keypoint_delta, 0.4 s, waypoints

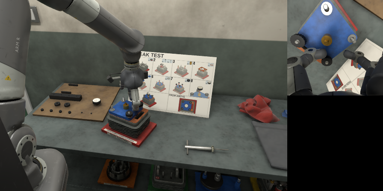R -49 500 762, -1 100 5, -23 -5 97, 41, tips 0 -33 158, 30 125 157, 0 31 160, -30 125 157. Base. Camera 622, 0 52 86, 100 0 0

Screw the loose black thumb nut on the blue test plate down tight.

R526497493508498485497503492t500500500i500500500m500499500r500500500 B500500500
